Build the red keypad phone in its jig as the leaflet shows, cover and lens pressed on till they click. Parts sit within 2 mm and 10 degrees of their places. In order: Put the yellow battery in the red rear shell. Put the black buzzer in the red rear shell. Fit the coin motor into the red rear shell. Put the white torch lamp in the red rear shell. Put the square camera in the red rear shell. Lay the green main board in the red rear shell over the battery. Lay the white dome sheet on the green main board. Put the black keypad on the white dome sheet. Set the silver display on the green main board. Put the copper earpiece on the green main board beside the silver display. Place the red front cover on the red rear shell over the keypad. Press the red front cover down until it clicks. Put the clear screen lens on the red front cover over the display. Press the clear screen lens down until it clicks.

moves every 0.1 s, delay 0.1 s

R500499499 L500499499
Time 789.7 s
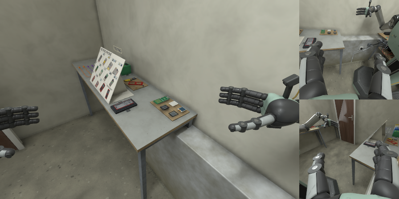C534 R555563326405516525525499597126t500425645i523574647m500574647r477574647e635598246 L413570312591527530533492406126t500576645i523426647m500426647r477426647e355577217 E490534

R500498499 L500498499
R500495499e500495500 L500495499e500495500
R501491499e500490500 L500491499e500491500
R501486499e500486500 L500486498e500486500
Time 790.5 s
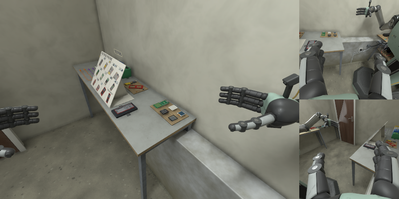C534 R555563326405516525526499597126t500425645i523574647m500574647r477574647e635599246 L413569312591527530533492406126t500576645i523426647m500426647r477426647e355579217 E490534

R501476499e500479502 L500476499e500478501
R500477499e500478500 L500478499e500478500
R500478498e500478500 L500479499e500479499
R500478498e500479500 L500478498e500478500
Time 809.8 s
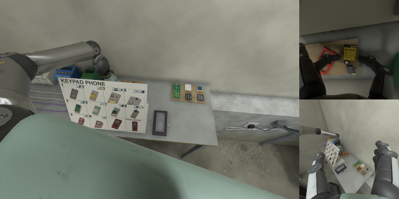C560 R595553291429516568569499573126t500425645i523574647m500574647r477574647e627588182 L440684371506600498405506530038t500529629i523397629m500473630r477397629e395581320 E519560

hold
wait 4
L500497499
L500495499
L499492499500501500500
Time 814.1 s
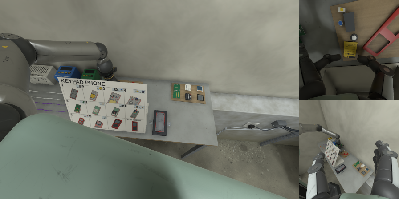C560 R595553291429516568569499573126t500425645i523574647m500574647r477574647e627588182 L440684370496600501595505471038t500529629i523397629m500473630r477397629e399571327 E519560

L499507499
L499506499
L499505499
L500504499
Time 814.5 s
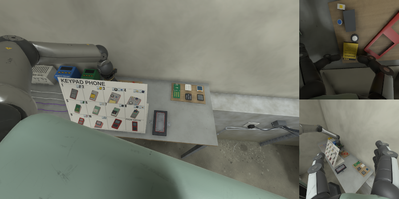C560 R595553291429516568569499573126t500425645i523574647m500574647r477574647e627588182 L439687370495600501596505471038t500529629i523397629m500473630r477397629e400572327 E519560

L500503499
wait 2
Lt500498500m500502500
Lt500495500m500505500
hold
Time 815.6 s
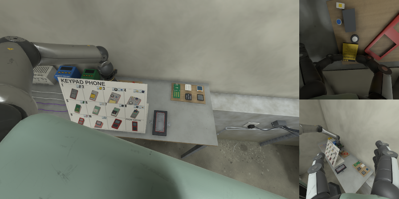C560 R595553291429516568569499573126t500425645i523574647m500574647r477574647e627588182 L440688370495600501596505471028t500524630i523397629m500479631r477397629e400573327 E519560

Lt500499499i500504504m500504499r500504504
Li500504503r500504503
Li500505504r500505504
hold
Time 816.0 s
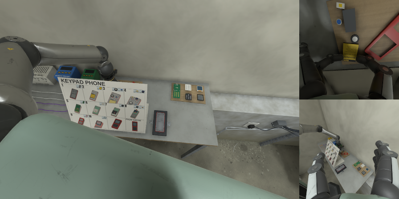C560 R595553291429516568569499573126t500425645i523574647m500574647r477574647e627588182 L440688370495600501596505471028t500525629i523402633m500479631r477402633e401573327 E519560

Li500504503r500504503
hold
L499497499
L499493499
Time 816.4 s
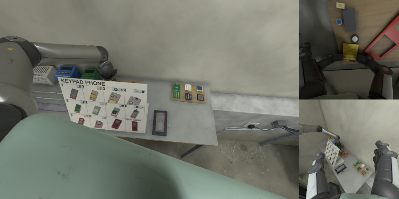C560 R595553291429516568569499573126t500425645i523574647m500574647r477574647e627588182 L440688370495600501596505471028t500525629i523406636m500479631r477406636e400573327 E519560

L500488500
L501485500
L508483499500499500500
L518484498500497500500
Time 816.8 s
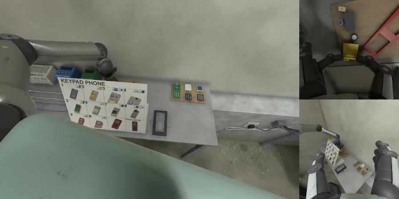C560 R595553291429516568569499573126t500425645i523574647m500574647r477574647e627588182 L440683370496600501596505472028t500525629i523406636m500480631r477406636e399571327 E519560

L533487498500496500500e518496511
L548491499500495499500
L555495499500493499500
L557498499500492499500
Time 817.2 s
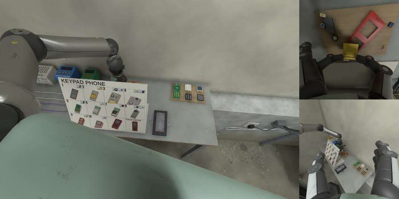C560 R595554291429516568569499573126t500425645i523574647m500574647r477574647e627588182 L457679370497600501598504478028t500525629i523406636m500480631r477406636e406570331 E519560

L559499499500489499500
L558500498500486499500
L557500496501481499500
L556499494501477499500
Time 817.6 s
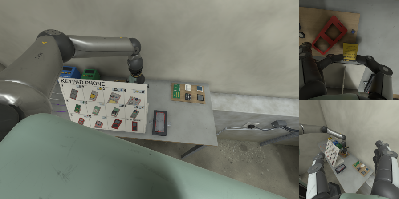C560 R595554290429516568569499572126t500425645i523574647m500574647r477574647e626588182 L483679369498600500600502497028t500525629i523406636m500480631r477406636e424574337 E519560

L552499491501472498500
L548499489500467498500
L540500487500464499500
L536499485500462499500e530506497
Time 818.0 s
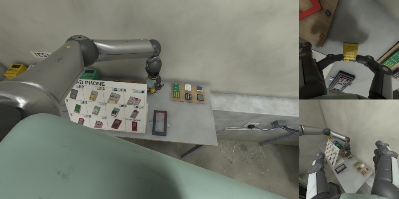C560 R595554290429516568569499572126t500425645i523574647m500574647r477574647e626588182 L505679366499600500591500541028t500525629i523406636m500480631r477406636e442579338 E519560

L529499483500461499500e523502498
L524498482500461499500e518501498
L518500479500461499500e513502498
L515500477500460499500e510500499
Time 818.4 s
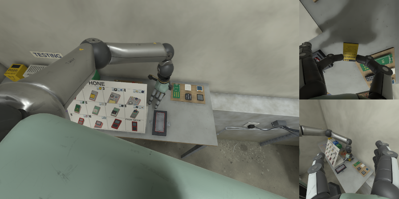C560 R595554290429516568569499573126t500425645i523574647m500574647r477574647e626589182 L518679358500600500553500585028t500525629i523406636m500480631r477406636e452581336 E519560

L511499476499460499500e507500499
L508498476499461499500e504500499
L505499473499459499500e501499500
L502500472499460499500e498501500
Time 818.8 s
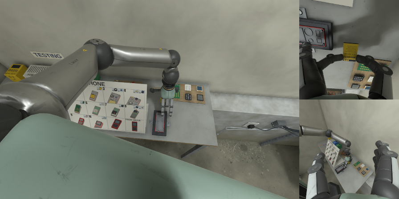C560 R595554290428516568569499573126t500425645i523574647m500574647r477574647e626589182 L523679348502600500495500600028t500525629i523406636m500480631r477406636e455581336 E519560

L498499471499460499500e497500501
L495500469498460499500e496498501
L493499469498460499500e494501500
L491499468498461500500e494502500
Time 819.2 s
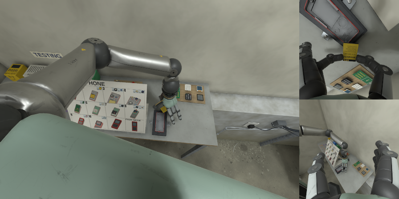C560 R595554291428516568569499573126t500425645i523574647m500574647r477574647e626589182 L523679335503600500439502579028t500525629i523406636m500480631r477406636e453581337 E519560

L488501466498461500500e492503500
L488502467498462499500e493504499
L487503469498465499500e494503499
L488502474498471500500e495505498
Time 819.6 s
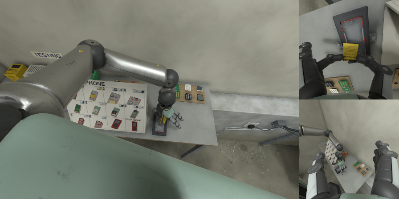C560 R595554291428516568569499573126t500425645i523574647m500574647r477574647e626588182 L518680321504600500406504534028t500525629i523406636m500480631r477406636e449582336 E519560

L491502483499481500500e496506498
L495501491499490500500
hold
L499499499500499500500
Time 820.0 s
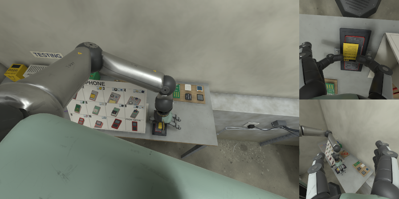C560 R595554291428516568569499573126t500425645i523574647m500574647r477574647e626588182 L515681315504600499401504509028t500525629i523406636m500480631r477406636e447584336 E519560

hold
hold
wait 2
L498501500
L497502500
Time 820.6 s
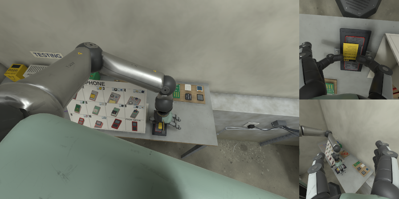C560 R595554291429516568569499573126t500425645i523574647m500574647r477574647e626588182 L515681315504600499400504509028t500525629i523406636m500480631r477406636e447584336 E519560

L496503500
L496503500
L495504500
L495504500501499499500
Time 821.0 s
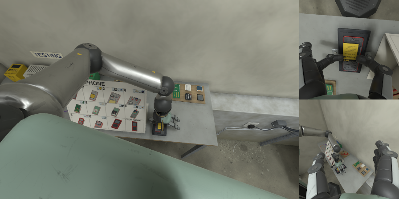C560 R595554291429516568569499573126t500425645i523574647m500574647r477574647e626588182 L514682315504600499401504509028t500525629i523406636m500480631r477406636e446585336 E519560

L496504500
L498504499500500500500
L499504499
L499503499
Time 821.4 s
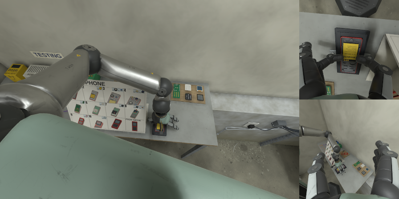C560 R595554291429516568569499573126t500425645i523574647m500574647r477574647e626588182 L513684315504600500400504508028t500525629i523406636m500480631r477406636e445586335 E519560

L499502499
L499502499
hold
Lt500499500
